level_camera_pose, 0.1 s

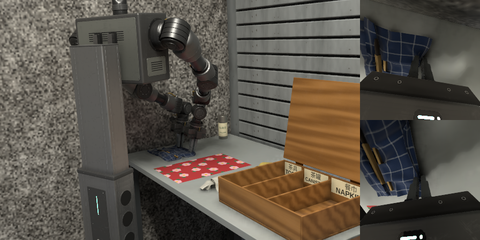R 30 616 2142, -22 97 4, 85 17 50, 7. L -36 618 2259, -15 98 -8, 86 17 48, 9. Base. Camera 639, -1 21 98, 100 6 0
R507654786478597504585517550007 L491654815485598492586517548009 B500500500

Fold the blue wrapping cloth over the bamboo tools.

R510653787478598504585517550030 L493654816485598492586517548030
